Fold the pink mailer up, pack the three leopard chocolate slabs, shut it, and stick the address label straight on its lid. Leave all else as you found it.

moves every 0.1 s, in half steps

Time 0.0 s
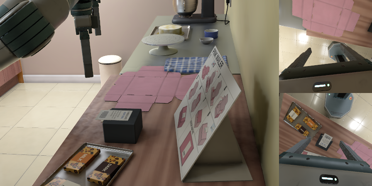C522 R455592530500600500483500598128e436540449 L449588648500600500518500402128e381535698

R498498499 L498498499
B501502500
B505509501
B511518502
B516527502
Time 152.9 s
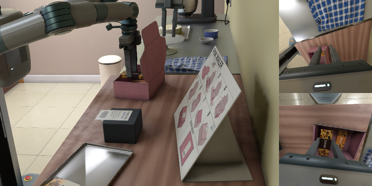C522 R485633628499600500533500595050e428555562 L528606680492599488594504467036e457556723

R515628545
R504612514
R498576499
R497536497
R496516499500500500513
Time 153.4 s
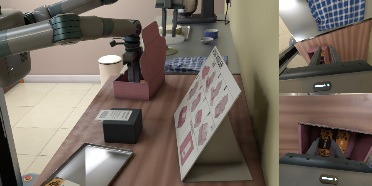C522 R487650631500600500533500594050e432566567 L528606680492599488594504467036e457556723

R496506499
R497502497500500500500
hold
hold
hold
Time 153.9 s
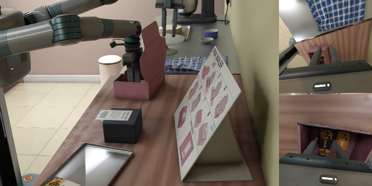C522 R487651631500600500533500594063e433566567 L528606680492599488594504467036e457556723

hold
hold
hold
hold
R497498495
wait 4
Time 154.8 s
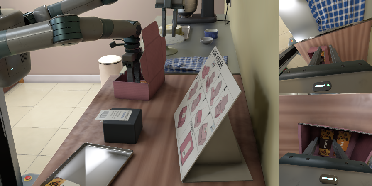C522 R487651631500600500533500594063e432566567 L528606680492599488594504467036e457556723

R497448497
R495398493
R485364475e475426480
R470368448500500500507e464424455
R456406408
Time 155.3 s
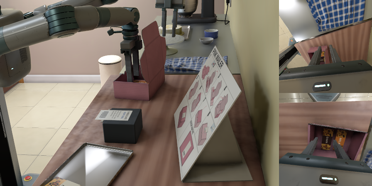C522 R485635628500600500533500594070e429556564 L528606680492599488594504467036e457556723

R448448370500500500500
R444482347
R444496337500502500500e430500364
R447498334500504500500e425504370
R450498333499506502500e420504379
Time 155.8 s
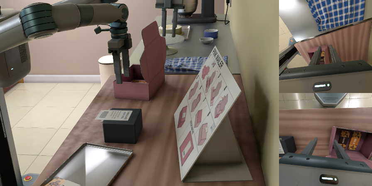C522 R476629600501600500534499594070e416552538 L528606680492599488594504467036e457556723

R452498333499508502500
R455498333499510502500
R457498331499510502500
R455498333499510502500e411522407
R455498333499510502500e407520415
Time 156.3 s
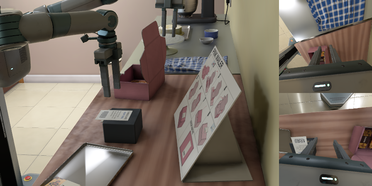C522 R468628570501600500539500592070e398555516 L528606680492599488594504467036e457556723

R455498333500510500500e411524423
R457498334500510500500e412524431
R458498332500512500500e414524438
R457498331497512500500
R457498334497510500500
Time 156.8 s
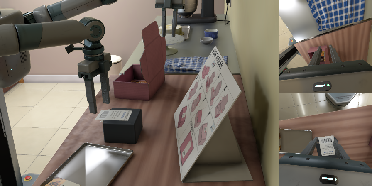C522 R459628534500600501546499589070e379559501 L528606680492599488594504467036e457556723

R457498334497510500500
R457498334499510502500
R457498334499510502500e445520473
R455498333497510500500e454518478
R456508335498510499500e461518481
